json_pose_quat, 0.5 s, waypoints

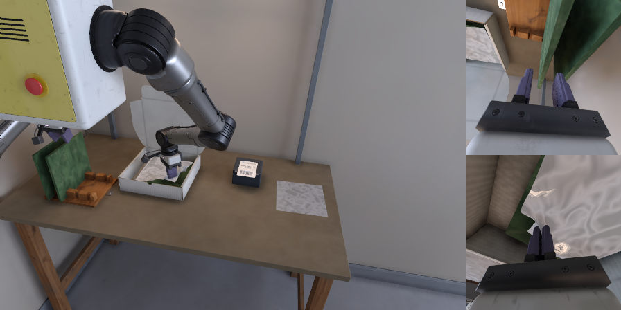R 410 -127 44, -8 -7 -99, 72 69 -10, 2. L 278 231 244, 35 -1 -94, 1 100 0, 36. Base. Camera -574 -512 792, 84 11 -53, 16 -99 5
{"right": {"position": [0.410, -0.127, 0.044], "rotation": [0.022, -0.392, -0.919, 0.048], "gripper": 0.002}, "left": {"position": [0.278, 0.231, 0.244], "rotation": [0.177, 0.006, 0.984, -0.002], "gripper": 0.036}, "base": [0.000, 0.000, 0.000]}

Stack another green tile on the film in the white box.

{"right": {"position": [0.407, -0.129, 0.036], "rotation": [-0.001, -0.392, -0.920, 0.001], "gripper": 0.042}, "left": {"position": [0.277, 0.231, 0.195], "rotation": [0.177, 0.002, 0.984, -0.001], "gripper": 0.000}}
